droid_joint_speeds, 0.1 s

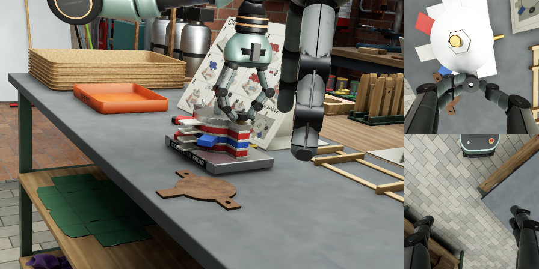R joints 43 -17 72 -14 -115 -84, 599 -108 230, 0 0 -100, 0 100 0, 126, tips 0 -75 146, 12 74 147, -12 74 147. L joints 23 25 79 24 -103 -162, 524 413 112, -1 0 -100, 92 40 -1, 21, tips 0 20 145, 12 -17 146, -12 -18 146. Torso joints 813. Base. Camera 572 -516 317, -12 96 -27, 99 15 9

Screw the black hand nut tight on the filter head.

[0.01, 0.00, -0.02, 0.01, 0.01, 0.00, 0.00, 0.000, 0.000, 0.000, 0.000, 0.000, 0.000, 0.000, 0.000, 0.000, 0.04, 0.00, -0.07, -0.01, 0.01, 0.53, 0.81, 0.000, 0.015, 0.001, 0.000, -0.011, 0.000, 0.000, -0.011, 0.000, 0.000, 0.000, 0.000, 0.00]
